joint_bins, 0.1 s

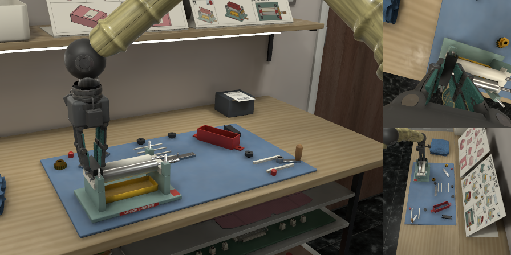R joints 158 48 -17 98 -46 -50 -109, 608 -687 134, 0 0 -100, -97 -22 0, 23. Torso joints 601. Base. Camera 653 220 562, -28 -89 -37, -96 29 3

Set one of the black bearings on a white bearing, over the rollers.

130 128 128 128 129 126 127 31 128 128 128 128
